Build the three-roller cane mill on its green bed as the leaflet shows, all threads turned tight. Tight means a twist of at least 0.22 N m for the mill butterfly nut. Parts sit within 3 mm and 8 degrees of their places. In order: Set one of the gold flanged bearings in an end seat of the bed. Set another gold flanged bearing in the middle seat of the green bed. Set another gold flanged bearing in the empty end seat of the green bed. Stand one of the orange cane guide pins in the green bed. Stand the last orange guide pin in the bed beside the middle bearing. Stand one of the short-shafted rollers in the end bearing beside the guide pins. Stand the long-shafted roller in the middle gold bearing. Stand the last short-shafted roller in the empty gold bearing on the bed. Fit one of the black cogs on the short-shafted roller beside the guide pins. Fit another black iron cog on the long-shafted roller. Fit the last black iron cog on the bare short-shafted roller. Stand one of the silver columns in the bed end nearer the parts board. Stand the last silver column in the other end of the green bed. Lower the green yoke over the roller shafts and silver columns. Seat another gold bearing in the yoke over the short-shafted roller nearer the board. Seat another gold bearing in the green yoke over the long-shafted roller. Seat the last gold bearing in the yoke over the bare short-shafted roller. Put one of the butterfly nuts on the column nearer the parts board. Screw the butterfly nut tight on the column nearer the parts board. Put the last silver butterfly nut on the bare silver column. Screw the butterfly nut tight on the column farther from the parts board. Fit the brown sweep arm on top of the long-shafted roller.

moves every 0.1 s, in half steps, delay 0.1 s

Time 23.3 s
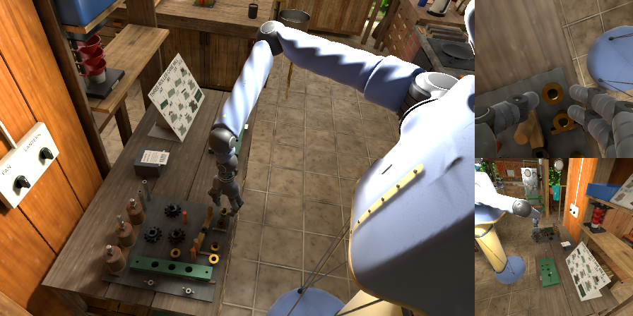C547 R504765427502600499585498447040t500468677i515530678m485531678e540626514

R497514500
R496532501
R499534498
R500524497
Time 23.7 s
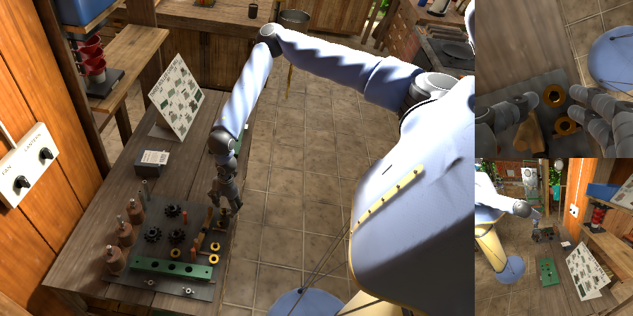C547 R503769428502600499585498447040t500468677i515530678m485531678e540628513

R500510497
hold
hold
Rt500504500i500497500m500496500
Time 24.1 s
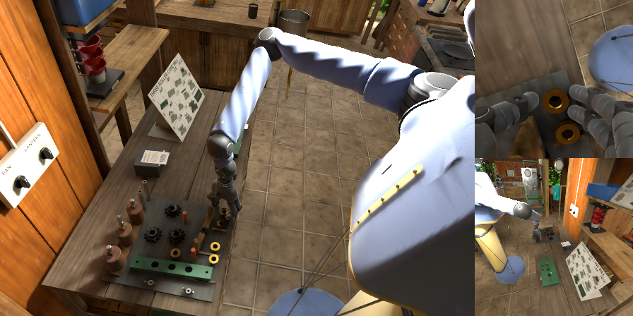C547 R503772428501600499585498447040t500468677i515530678m485531678e540631513

R502498499t500505500i500496500m500495500
Rt500505500m500495500
Rt500505500i500496500m500495500
Rt500505500i500496500m500495500
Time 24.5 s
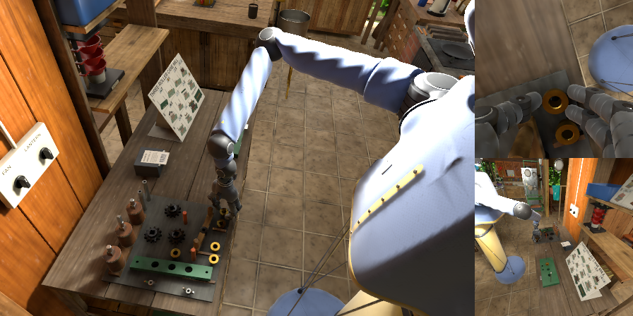C547 R503772428501600499585498447032t500473677i515527678m485527678e540631513

Rt500499500i500496501m500499500
Rt500499500i500496501
Rt500505499i500498500m500496499
Rt500514496i500494497m500490497
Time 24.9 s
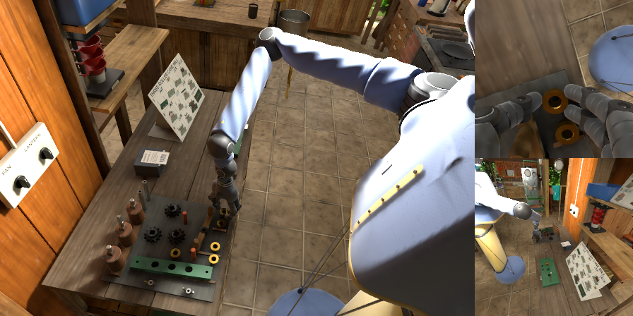C547 R503772428501600499585498447029t500473677i515523679m485526679e540631513

Rt500518494i500491496m500487496
Ri500490496m500487496
Ri500489496m500486495
hold
